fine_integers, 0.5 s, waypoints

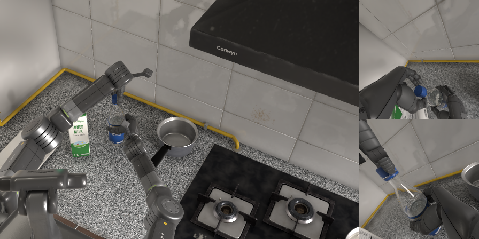R 656 244 95, 13 90 -41, 99 -14 0, 54, tips 15 12 125, 21 79 125, 4 83 125, -12 84 121, -28 103 103. L 657 233 236, 1 0 -100, -70 -71 -1, 37, tips 15 -20 124, 24 -73 125, 6 -73 125, -10 -40 66, -21 -39 59. Camera -335 -406 1330, 65 26 -71, 44 -89 8
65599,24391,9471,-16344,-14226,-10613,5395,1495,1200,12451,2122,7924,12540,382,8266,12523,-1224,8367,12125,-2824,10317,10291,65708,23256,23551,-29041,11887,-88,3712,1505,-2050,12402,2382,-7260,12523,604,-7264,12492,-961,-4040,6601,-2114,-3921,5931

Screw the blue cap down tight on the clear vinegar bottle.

65600,24363,9515,-16341,-14218,-10618,3900,1567,4403,11751,2021,5997,12153,416,7349,12310,-1204,7920,12121,-2825,10363,10294,65597,23303,23644,-29669,10200,46,2920,1505,-2449,12402,2382,-6760,12523,604,-6863,12492,-963,-4045,6618,-2112,-3905,5883
